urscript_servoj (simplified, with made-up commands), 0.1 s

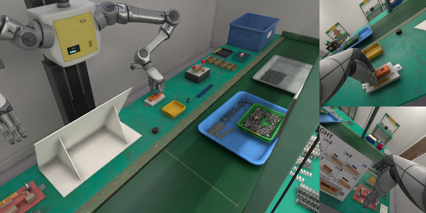R joints 9 134 -28 129 90 -21 43, 493 -501 1049, 0 0 -100, 100 0 0, 104, tips 9 -10 133, 25 112 135, 7 113 135, -11 113 131. L joints 58 68 -101 140 5 -74 113, 486 200 801, 7 -6 -100, -100 -4 -7, 0, tips 18 -43 123, 20 -56 124, 7 -47 80, -11 -44 71. Torso joints 666. Base. Camera 1193 -588 1552, -51 59 -62, 76 65 0
right: servoj([0.1610, 2.3355, -0.4919, 2.2585, 1.5644, -0.3600, 0.7460])
right: rq_move(0)
right: set_thumb([0.009, -0.010, 0.133])
right: set_index([0.025, 0.112, 0.135])
right: set_middle([0.007, 0.113, 0.135])
right: set_ring([-0.011, 0.113, 0.131])
left: servoj([1.0149, 1.1794, -1.7675, 2.4419, 0.0835, -1.2893, 1.9647])
left: rq_move(255)
left: set_thumb([0.018, -0.043, 0.123])
left: set_index([0.020, -0.056, 0.124])
left: set_middle([0.007, -0.047, 0.080])
left: set_ring([-0.011, -0.044, 0.071])
set_torso([0.666])
set_base([0.000, 0.000, 0.0000])

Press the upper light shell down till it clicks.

left: servoj([1.0136, 1.1708, -1.7666, 2.4397, 0.0836, -1.2960, 1.9662])
left: set_thumb([0.019, -0.047, 0.121])
left: set_index([0.021, -0.051, 0.121])
left: set_middle([0.007, -0.047, 0.077])
left: set_ring([-0.011, -0.044, 0.069])
set_base([0.000, 0.000, -0.0001])
